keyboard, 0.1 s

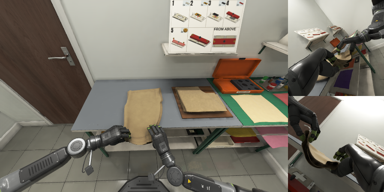R 35 562 277, -36 47 81, -19 -88 43, 30, tips 15 24 124, 21 68 126, 4 70 125, -12 69 121, -27 70 109. L -90 549 235, 57 77 29, -69 64 -34, 2, tips 16 -42 123, 21 -59 125, 4 -59 125, -13 -54 122, -27 -56 109. Base. Head 0 41. Camera 583, 0 70 71, 100 0 0

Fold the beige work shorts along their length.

R> f1 x8 thumb 0 1 0 index 0 -1 0 middle 0 -1 0 ring 0 -1 0 little 0 -1 0 L> x2
